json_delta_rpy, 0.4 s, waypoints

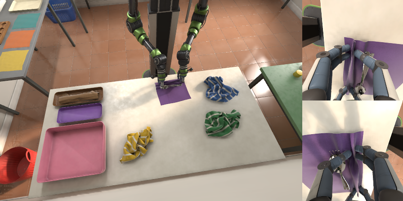R 381 -88 15, -4 0 -100, -100 -8 4, 8, tips 0 -11 143, 12 13 146, -12 13 145. L 363 88 15, -4 -1 -100, 100 9 -4, 8, tips 0 12 143, 12 -14 145, -12 -14 145. Base. Camera 1041 -245 1057, -44 5 -90, 13 99 -1

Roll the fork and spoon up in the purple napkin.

{"right": {"position": {"x": 1.7, "y": 0.0, "z": -2.8}, "rotation": {"roll": 0.1, "pitch": 0.8, "yaw": 0.0}, "grip": 0.00, "thumb": {"thumb_x": 0.0, "thumb_y": 6.6, "thumb_z": -2.0}, "index": {"index_x": 0.0, "index_y": -6.6, "index_z": -2.1}, "middle": {"middle_x": 0.0, "middle_y": -7.6, "middle_z": -2.3}}, "left": {"position": {"x": 2.1, "y": 0.2, "z": -3.2}, "rotation": {"roll": 0.2, "pitch": 0.8, "yaw": 0.0}, "grip": 0.00, "thumb": {"thumb_x": 0.0, "thumb_y": -9.6, "thumb_z": -3.6}, "index": {"index_x": 0.0, "index_y": 8.7, "index_z": -2.6}, "middle": {"middle_x": 0.0, "middle_y": 9.1, "middle_z": -2.6}}, "base": {"forward": 0.0, "left": 0.2, "turn_left": 0.0}}
